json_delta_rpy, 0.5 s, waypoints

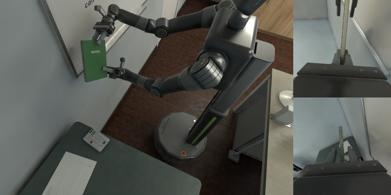R 665 186 502, -2 96 -28, 93 -9 -36, 36. L 618 234 371, 34 62 71, 93 -9 -36, 13. Camera 153 753 1113, 18 -51 -84, -91 -41 6

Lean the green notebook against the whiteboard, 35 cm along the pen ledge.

{"right": {"position": {"x": 1.1, "y": 9.1, "z": -3.1}, "rotation": {"roll": -0.1, "pitch": 0.0, "yaw": -0.1}, "grip": 0.00}, "left": {"position": {"x": -0.1, "y": 0.0, "z": 0.9}, "rotation": {"roll": 0.2, "pitch": -0.2, "yaw": 0.0}, "grip": 0.00}}
